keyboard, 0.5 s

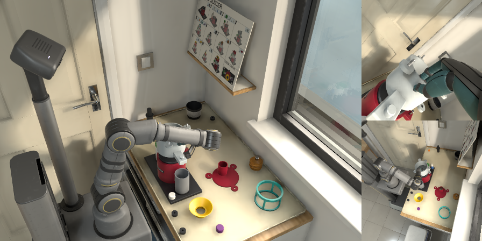R -13 930 1033, -24 92 32, -55 -40 73, 0, tips 13 36 104, 18 44 105, 4 45 105. Base. Camera 1177, 0 62 78, 100 0 0

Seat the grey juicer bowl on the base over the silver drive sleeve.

> a1 f10
